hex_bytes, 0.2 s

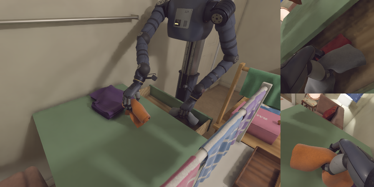R -23 498 655, 10 98 -14, -76 -2 -64, 23, tips 16 29 125, 21 66 126, 4 67 125, -13 62 122, -27 63 109. L 336 694 843, 2 100 8, 79 -7 61, 18, tips 16 -30 124, 21 -63 126, 4 -63 125, -13 -58 122, -28 -59 109. Base. Camera 1441, 1 53 85, 100 -3 0

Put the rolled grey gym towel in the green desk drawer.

800800800800800800CCE8008008008008008008008008008008008008008008007EE7F18377F37EE8E8D6D800800800800800800800800800800800800800800800800800800
